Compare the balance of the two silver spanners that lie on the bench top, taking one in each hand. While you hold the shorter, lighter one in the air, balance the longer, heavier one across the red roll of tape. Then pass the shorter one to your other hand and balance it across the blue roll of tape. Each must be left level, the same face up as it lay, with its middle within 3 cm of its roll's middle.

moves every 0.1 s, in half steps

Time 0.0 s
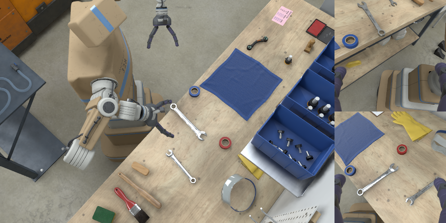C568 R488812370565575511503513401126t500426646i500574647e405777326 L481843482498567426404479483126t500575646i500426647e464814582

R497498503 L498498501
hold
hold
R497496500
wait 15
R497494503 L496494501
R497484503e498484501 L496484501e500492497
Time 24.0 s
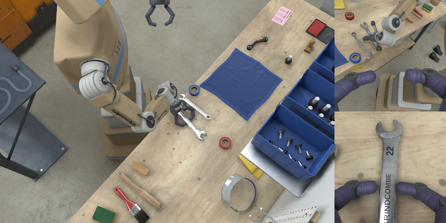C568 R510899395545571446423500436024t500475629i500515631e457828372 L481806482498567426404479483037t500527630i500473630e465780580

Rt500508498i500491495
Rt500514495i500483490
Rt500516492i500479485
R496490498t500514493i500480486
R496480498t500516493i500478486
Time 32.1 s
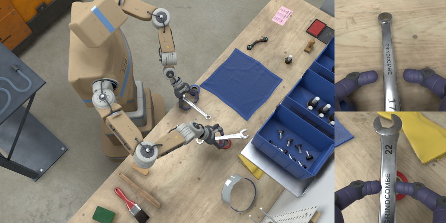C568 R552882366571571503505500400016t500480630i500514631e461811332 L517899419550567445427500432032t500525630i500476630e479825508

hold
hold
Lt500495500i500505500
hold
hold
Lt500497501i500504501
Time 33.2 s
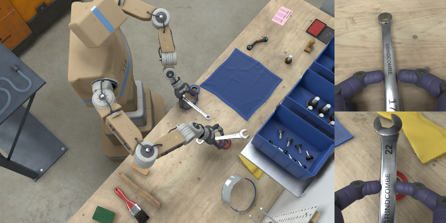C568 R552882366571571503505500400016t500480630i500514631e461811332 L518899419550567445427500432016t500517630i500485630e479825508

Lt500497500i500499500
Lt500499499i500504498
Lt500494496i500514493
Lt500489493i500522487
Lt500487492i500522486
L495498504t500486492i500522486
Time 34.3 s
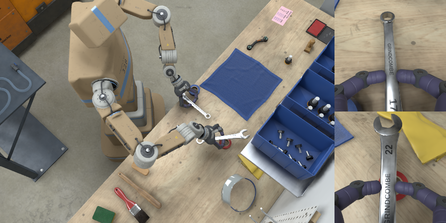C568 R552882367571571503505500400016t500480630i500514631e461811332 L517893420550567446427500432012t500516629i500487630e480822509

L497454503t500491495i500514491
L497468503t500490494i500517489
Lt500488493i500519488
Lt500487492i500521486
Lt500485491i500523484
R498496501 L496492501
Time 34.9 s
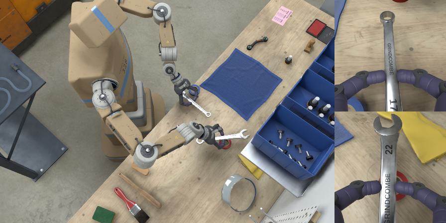C568 R552882366571571503505500400016t500480630i500514631e461811332 L517888420550567446427500432012t500516630i500487630e481818510

R509498495500492500500t500514491i500476482 L500474503499506498500t500484490i500524483
R518504490500482500500 L504458505499512498500
R516518491500482497500 L509458508500520500500
R512530495500488497500 L511466507500530500500
R506522498 L515470508500534500500
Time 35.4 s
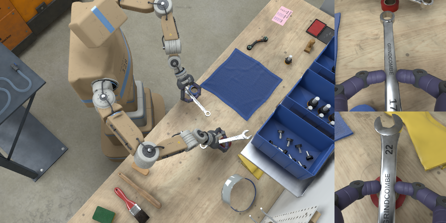C568 R557888364570571512517500401016t500480630i500513631e461814333 L520880420540567437415500447012t500515630i500487631e483812515

R498504501500498500500 L516474510500536500500e505474512
L516474510500536500500e501468504
R496494501 L512476508500534500500e499474496
L509478508500528500500e500486494
L508482506500522500500e499492490
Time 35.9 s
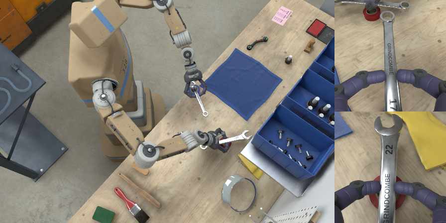C568 R557888364570571512517500401016t500480630i500513631e462814333 L523874421519567428403500474012t500515630i500487631e483805518

L505490506500514500500e498496488
hold
hold
hold
R494510502
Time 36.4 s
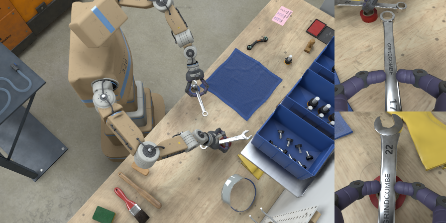C568 R557888364570570512517500401016t500480630i500513631e462814333 L524874422516567428402500478012t500515630i500487631e483804517

R494524502
R494526502
R493520501
R493508501
R494500502
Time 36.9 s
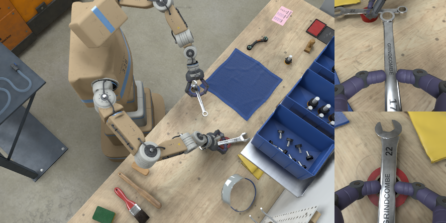C568 R556894364570571512517500401016t500480630i500513631e462817334 L524874422516567428402500478012t500515630i500487631e483804517

hold
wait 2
Rt500508496i500487492
Rt500501500i500499500
Rt500498500i500502500
Rt500496500i500505500
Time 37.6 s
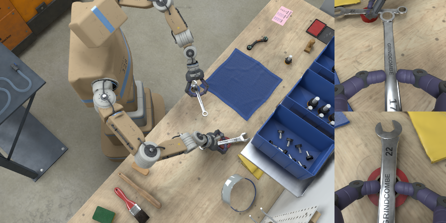C568 R556894364570571512517500401019t500479630i500514631e462817334 L524874422516567428402500478012t500515630i500487631e483804517

Rt500490500i500513500
Rt500490501i500513500
R497498503
Rt500493502i500503499
Rt500498502i500496498
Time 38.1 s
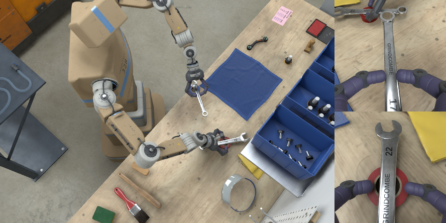C568 R556894364570570512517500401041t500468631i500526631e462817334 L524874422516567428402500478012t500515630i500487631e483804517

Rt500504500i500488495
Rt500510498i500483492
Rt500510498i500487494 L497496503
R498490501t500500499i500510504
R498476501i500517507
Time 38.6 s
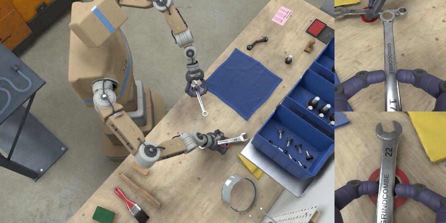C568 R556893364570571512517500401025t500475630i500517627e462817334 L524874422516567428402500478012t500515630i500487631e483804517

R497464503
R494454502i500506502
R488444502501502502500
R477436507504506507500i500499500
R470442515509512514500
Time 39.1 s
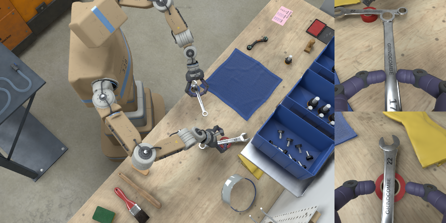C568 R552880365568572511514503401038t500473629i500527631e459811331 L524874422516567428402500478012t500515630i500487631e483804517

R475460523514518522500
R479474528516522525500
R482478531518524527500
R482480531518522527500
R482482531516522528500
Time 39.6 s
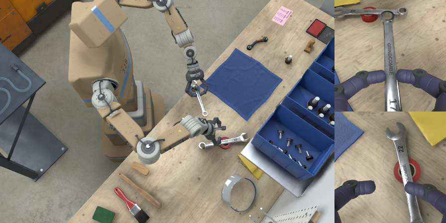C568 R547874372552585512491520402037t500473629i500527631e464805335 L524874422516567428402500478012t500515630i500487631e483804517

R482484531515522527500
R483484533516522525500
R483482530516522525500
R483482530516522525500
R483484530516522525500
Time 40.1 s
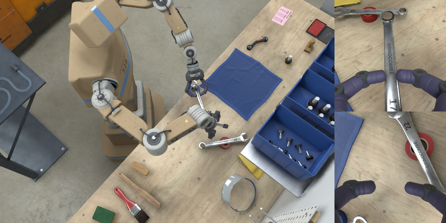C568 R543871380533593517465529411037t500473629i500527631e472801342 L524874422516567428402500478012t500515630i500487631e483804517

R483484530518522527500e527482535
R482484531518522527500e524474535
R483484530516522525500e521472534
R483484530516522525500e519478531
R482484528515522524500e517484530
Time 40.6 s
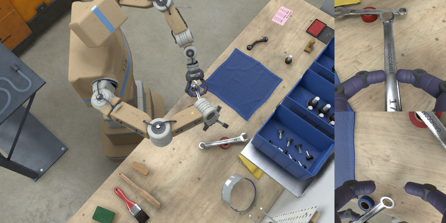C568 R538867388515595528440531426037t500473629i500527631e477795350 L524874422516567428402500478012t500515630i500487631e483804517

R482484528515520524500e517482533
R482486528516522525500e517486533
R482484528518522524500e515494527
R480486530518522524500e513496525
R480486530516522525500e513498525
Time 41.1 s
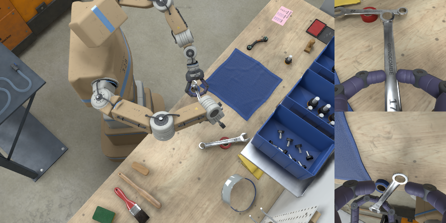C568 R534864396499591541419524446037t500473629i500527631e480792355 L524874422516567428402500478012t500515630i500487631e483803517

R480486530518522527500e513500525
R480486530519522526500e510504518
R482486528518522524500
R479486528516522525500
R479486528516520525500
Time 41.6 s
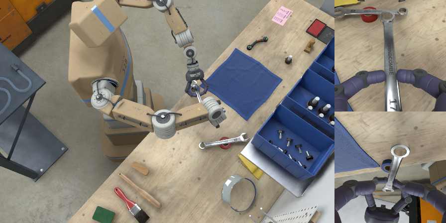C568 R530861403488581557406509468037t500473629i500527631e481793358 L524874422516567428402500478012t500515630i500487631e483803517

R481488527515518521500
R482490523513516518500
R484492516509512514500
hold
R494498505501502502500
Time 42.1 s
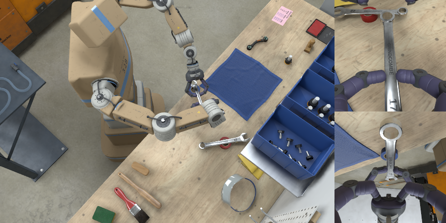C568 R527859407486575565402500478037t500473629i500527631e481796356 L524874422516567428402500478012t500515630i500487631e483803517

hold
hold
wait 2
R493498504
R491498505
hold
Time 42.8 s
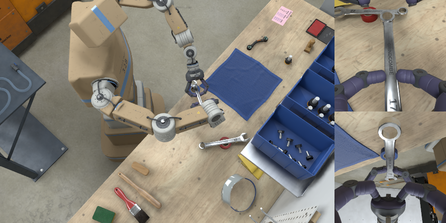C568 R527859408486575565402500478037t500473629i500527631e481797356 L524874422516567428402500478012t500515630i500487631e483803517

hold
hold
R492514522496496498500
R488532542490494498500
R485538547489494499500e514510520
R487536540490494498500e512510521
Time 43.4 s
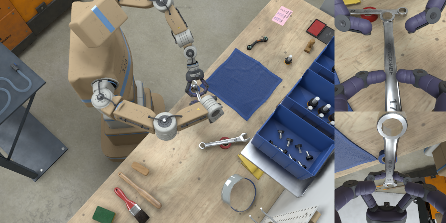C568 R525865414484578560403499475037t500473629i500527631e482799358 L524874422516567428402500478012t500515630i500487631e483803517

R489532530
R491528521
R493524514499500498500
R494520508
R495510507
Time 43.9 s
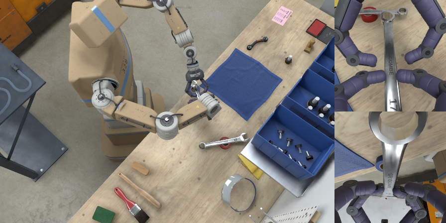C568 R524874419484580558404500473037t500473629i500527631e484803360 L524874422516567428402500478012t500515630i500487631e483804516

hold
hold
hold
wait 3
R498496501
hold
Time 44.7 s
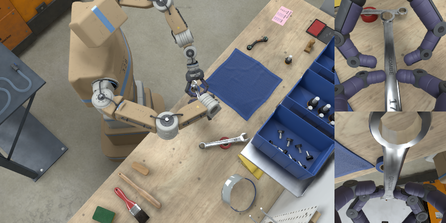C568 R524874419484580558404500473037t500473629i500527631e484804360 L524874422516567428402500478012t500515630i500487631e483804517

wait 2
Rt500505501i500495500
hold
Ri500495499
Rt500502500i500495500
Rt500502500i500495500 Lt500485491i500525482
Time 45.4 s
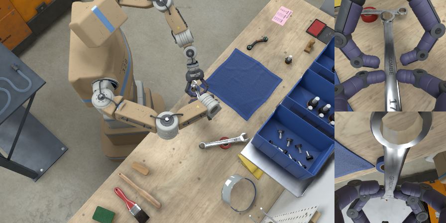C568 R524874419484580558404500473027t500478630i500521631e484803360 L524874422516567428402500478012t500515630i500487631e483804517

Rt500503500i500495500
Rt500503500i500495500
Rt500504500i500495500
Rt500504500i500495500
Rt500504500i500498500
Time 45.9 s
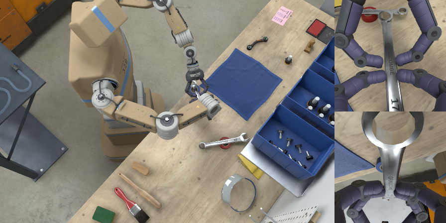C568 R524874419484580558404500473015t500483631i500514631e484803360 L524874422516567428402500478012t500516631i500488631e483804517

Rt500504500i500500499
Rt500499499i500498499
Rt500504496i500489494
Rt500510493i500480489
Ri500481489
Ri500482489
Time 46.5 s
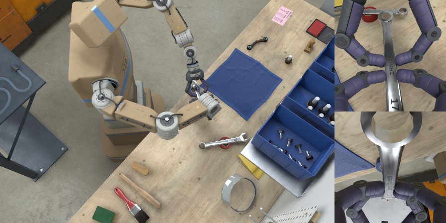C568 R524874419484580558404500473012t500485630i500513631e484803360 L524874422516567428402500478012t500516631i500487631e483804517

Rt500512493i500480487
Rt500513492i500479486
Rt500514492i500477485
Ri500477484
Rt500514491i500476483
Ri500475483 Lt500491495i500514492
Lt500501500i500501500
Lt500502500i500498500
Rt500515490i500475481 Lt500505500i500496500
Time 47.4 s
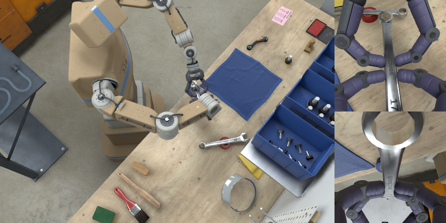C568 R524874419484580558404500473011t500485630i500513631e484804360 L524874422516567428402500478014t500517630i500486631e483803517

Rt500514491i500477483 Lt500510500i500488500
Rt500510494i500482488 Lt500511500i500484499
Rt500507496i500487492 Lt500508501i500489500
Lt500503501i500495500
Lt500501500
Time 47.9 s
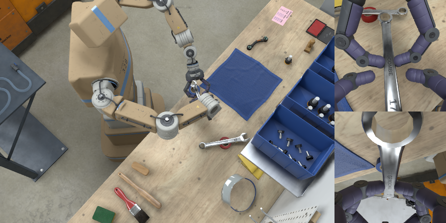C568 R524874419484580558404500473011t500485630i500513631e484804360 L524874422516567428402500478040t500529631i500472631e483803517

Ri500487492 Lt500499499
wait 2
L495492504
L495482507
L496474511
L496470514
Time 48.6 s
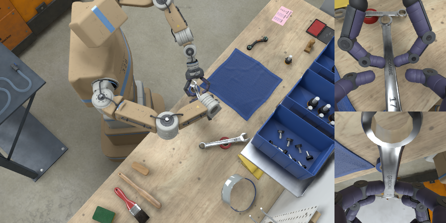C568 R524874419484580558404500473011t500485630i500513631e484804360 L524871423516567428402500478039t500528630i500472631e483801518

R492500509500504500500 L492466522
R490506522503512500500 L490462535
R488510536504520499500 L486458548
R486514546504526499500 L484458561498500501500
R486514548506530500500t500507496 L484462561
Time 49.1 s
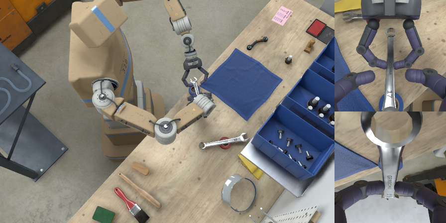C568 R523877426492579561401500487011t500485630i500513631e481810355 L521861433517567427402500478039t500528630i500472631e483792530

R486516551506532500500t500509495i500485490 L486466554
R487518550507532499500t500510493i500482488 L490476537
R487520550507530499500t500512492i500480486 L494488518
R487526540506526500500t500513492i500478485 L497496505
R489536530504518499500t500515490i500476483
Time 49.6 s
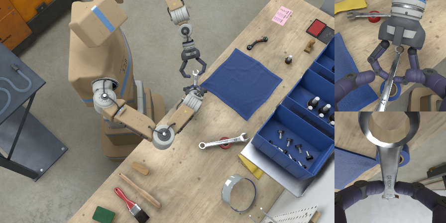C568 R521884439510575565401500516011t500485631i500513631e478820352 L519856441516567427402500478039t500528630i500472631e482788538

R493532516503510500500i500475482
R495512507t500514491i500477484
Rt500511493i500482488
R497496503t500507495i500487492
hold
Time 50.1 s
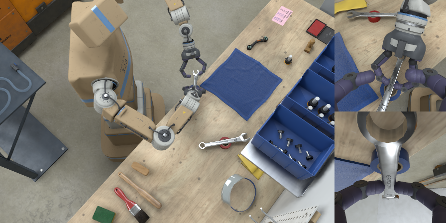C568 R520888441513575565402499520011t500484631i500512631e478824353 L520856441516567427402500478039t500528630i500472631e482788538

hold
hold
R498496501
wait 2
R496510501
R493524498
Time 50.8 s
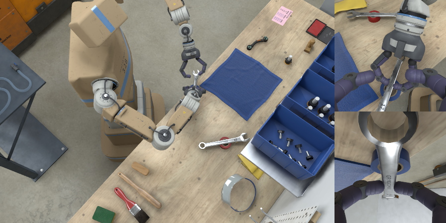C568 R520889441513575565402499520011t500484631i500512631e478824353 L520856441516567427402499478039t500528630i500472631e482788538

R493526495
R495520497
R494510500
R496502501
hold
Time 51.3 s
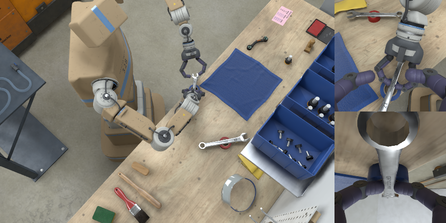C568 R519894440513574566402499520011t500484630i500512631e477827353 L520856441516567427402499478039t500528630i500472631e482788538

hold
Rt500504498i500494497
Rt500501500i500499500
Rt500498500i500502500
Rt500495500i500505500
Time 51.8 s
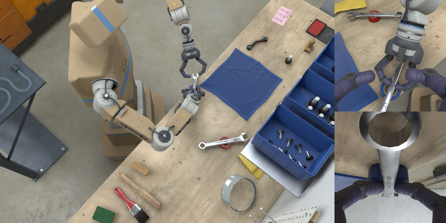C568 R519894440513575565402499520013t500483630i500513631e477827353 L520856441516567427402499478039t500528630i500472631e482788538

Rt500489500i500512500
Rt500486500i500513500
Rt500487500
Rt500490500i500505499
Rt500495500
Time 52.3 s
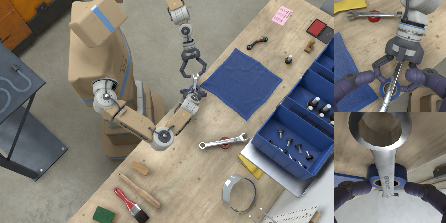C568 R519894440513575565402499520043t500467630i500526631e477827353 L520856441516567427402499478039t500528630i500472631e482788538

Rt500502501
Rt500505500
Rt500505500
Rt500504500
Rt500503500i500496499
